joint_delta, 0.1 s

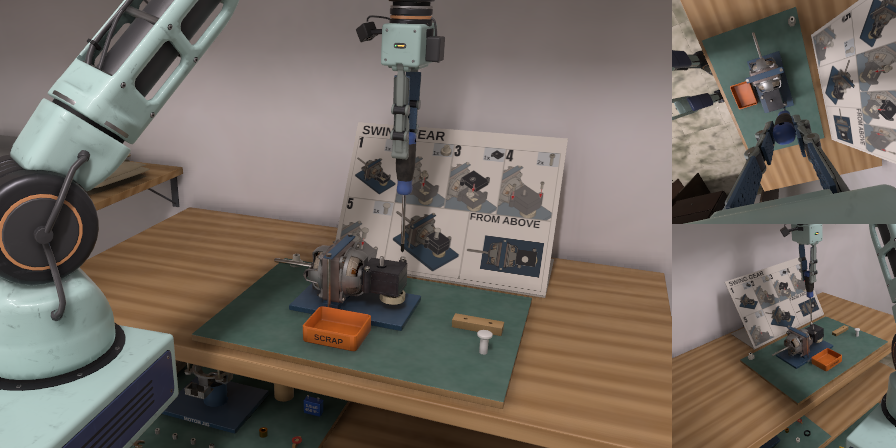R joints 37 39 21 60 -13 84 -103, 566 -255 300, -1 1 -100, 100 -9 -1, 31. Torso joints 399. Base. Camera -453 -464 533, 90 29 -34, 30 -95 0

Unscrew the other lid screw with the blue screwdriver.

R468490440502534493771471 B500500500
